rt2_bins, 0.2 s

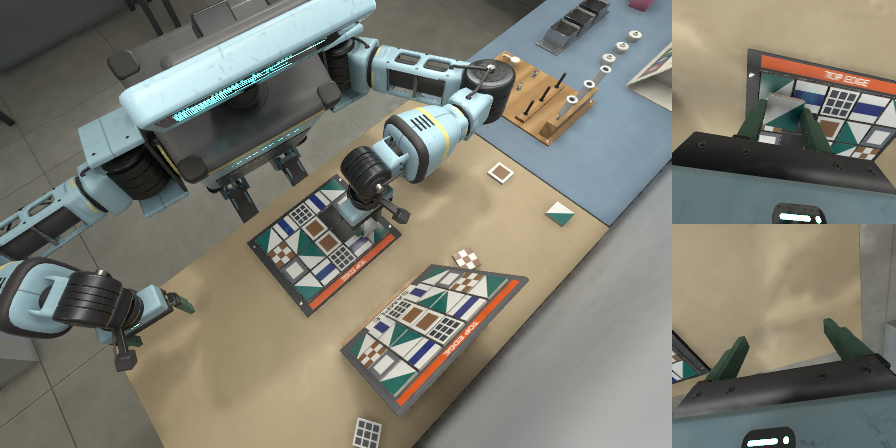R 348 -372 90, 0 0 -100, -1 -100 0, 105. L 395 105 58, 2 1 -100, 9 -100 -1, 47. Base. Camera 664 -106 774, -39 19 -90, 56 83 -7

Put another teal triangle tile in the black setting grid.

0 128 128 128 128 128 128 12 113 109 123 127 129 132 164 128 128 128
